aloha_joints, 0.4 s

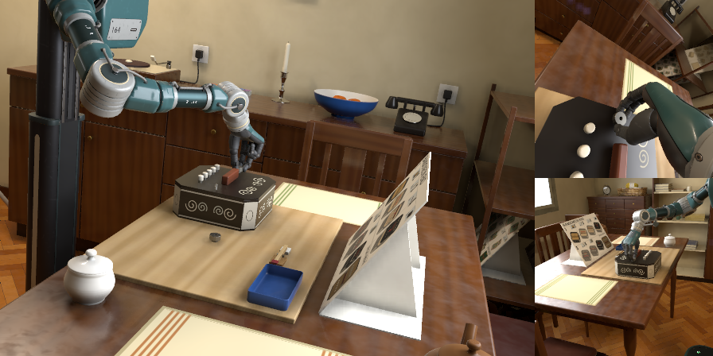R joints 51 26 -75 94 68 -54 -24, 464 82 875, 1 -1 -100, 12 99 -1, 16, tips 14 30 124, 24 62 125, 6 59 125, -10 43 56, -22 41 51. Torso joints 787. Base. Camera 1133 -1366 1321, -36 89 -28, 90 41 13
[0.886, 0.460, -1.309, 1.648, 1.193, -0.949, -0.418, 0.17, 0.014, 0.030, 0.124, 0.024, 0.062, 0.125, 0.006, 0.059, 0.125, -0.010, 0.043, 0.056, -0.022, 0.041, 0.051, 0.787, 0.000, 0.000, 0.000]

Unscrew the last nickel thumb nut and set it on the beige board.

[1.013, 0.263, -1.346, 1.276, 1.666, -1.343, -1.431, 0.01, 0.017, 0.049, 0.119, 0.022, 0.052, 0.122, 0.006, 0.055, 0.122, -0.010, 0.043, 0.056, -0.021, 0.041, 0.052, 0.787, 0.000, 0.000, 0.000]
